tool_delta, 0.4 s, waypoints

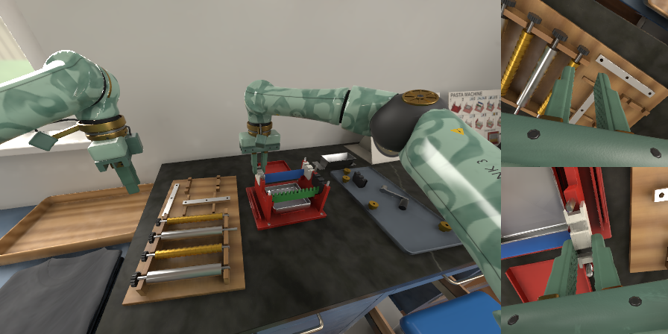R 27 307 436, 1 100 -4, -98 0 -22, 16. L -271 252 296, 1 100 -4, -46 4 89, 22. Base. Head -12 34. Camera 1348, 0 57 82, 100 0 0

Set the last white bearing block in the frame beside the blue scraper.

R499500509500500500484 L500500500 B500500500
